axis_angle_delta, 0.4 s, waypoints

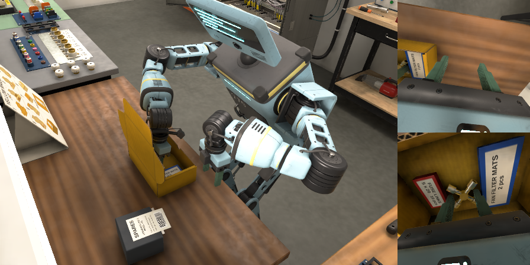R 557 33 825, 13 1 -99, -4 100 0, 42. L 452 248 914, 1 0 -100, 4 100 0, 64. Base. Camera 904 826 1688, -43 -64 -63, -85 52 5

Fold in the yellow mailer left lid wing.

right position: -1.1 0.1 8.0; rotation: -0.06 0.03 1.00 5.5; gripper: 3.9
left position: 6.4 0.8 2.0; rotation: -0.25 -0.25 -0.93 30.7; gripper: 5.8
base: -0.1 0.0 0.0
